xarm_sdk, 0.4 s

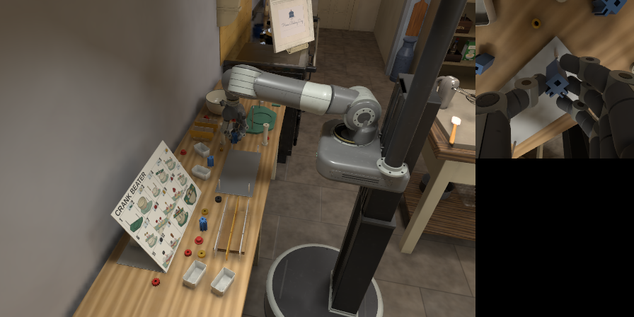R 573 -269 123, -1 -2 -100, -64 -77 2, 19, tips 0 -20 175, 30 14 177, 0 22 179, -30 14 176. Base. Camera 189 1060 1036, 21 -77 -61, -96 -27 1
arm.set_servo_cartesian([572.6, -269.4, 123.5, 178.7, 0.0, -40.0])
arm.set_gripper_position(106)
arm.move_thumb(0.0, -20.2, 175.3)
arm.move_index(30.3, 14.3, 176.9)
arm.move_middle(0.0, 22.0, 178.8)
arm.move_ring(-30.3, 14.0, 176.4)
base.move(0.0, 0.0, 0.0)

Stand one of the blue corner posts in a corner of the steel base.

arm.set_servo_cartesian([581.1, -277.4, 116.6, 177.6, -0.3, -39.9])
arm.set_gripper_position(21)
arm.move_thumb(0.0, -15.0, 173.4)
arm.move_index(30.3, 14.7, 177.1)
arm.move_middle(0.0, 11.0, 174.8)
arm.move_ring(-30.3, 13.5, 176.1)
